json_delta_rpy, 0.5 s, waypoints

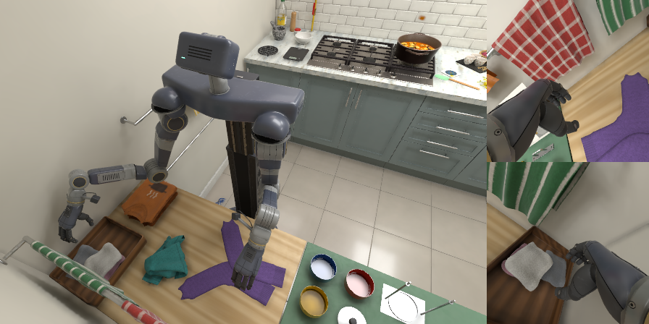R 556 -431 982, 7 0 -100, 100 0 7, 67, tips 15 6 124, 21 88 125, 4 88 125, -13 88 122, -27 90 109. L 429 252 1003, 18 -2 -98, -98 8 -18, 47, tips 15 -16 125, 21 -78 125, 4 -78 125, -13 -78 122, -28 -80 109. Base. Camera 650 420 1899, -58 -33 -75, -44 90 -6

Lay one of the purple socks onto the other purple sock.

{"right": {"position": {"x": -10.8, "y": 30.7, "z": -4.1}, "rotation": {"roll": 0.3, "pitch": 0.4, "yaw": -8.3}, "grip": 0.59, "thumb": {"thumb_x": 0.0, "thumb_y": 4.5, "thumb_z": 0.0}, "index": {"index_x": 0.0, "index_y": -5.5, "index_z": 0.0}, "middle": {"middle_x": 0.0, "middle_y": -5.4, "middle_z": 0.0}, "ring": {"ring_x": 0.0, "ring_y": -5.0, "ring_z": 0.0}, "little": {"little_x": 0.1, "little_y": -4.6, "little_z": 0.2}}, "left": {"position": {"x": -0.1, "y": 0.2, "z": -0.1}, "rotation": {"roll": -0.1, "pitch": 0.0, "yaw": 0.0}, "thumb": {"thumb_x": 0.0, "thumb_y": 0.7, "thumb_z": -0.2}, "index": {"index_x": 0.0, "index_y": -0.3, "index_z": -0.2}, "middle": {"middle_x": 0.0, "middle_y": -0.1, "middle_z": 0.0}, "ring": {"ring_x": 0.4, "ring_y": 0.6, "ring_z": -0.6}, "little": {"little_x": -0.6, "little_y": 0.6, "little_z": 0.4}}}
